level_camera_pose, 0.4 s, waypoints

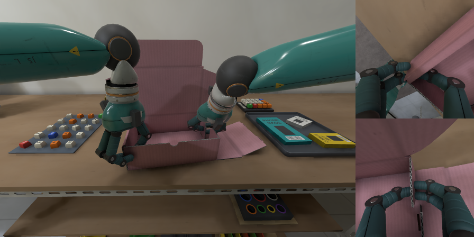R 87 244 378, -8 84 54, 100 5 8, 0, tips 0 -10 129, 12 5 130, -12 5 130. L -115 237 242, -6 100 -7, 61 9 79, 2, tips 0 9 126, 12 -15 130, -12 -7 128. Base. Head 0 28. Camera 274, 0 47 88, 100 0 0
R522561345492584554600505508000t500500500i500500500m500500500 L471559310494600493561509579002t500500500i500500500m500500500 B500500500 E500500

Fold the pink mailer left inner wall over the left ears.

R518562341496584555600505500000t500516488i500486491m500486490 L464560311494600493567509574000t500487487i500514493m500504498
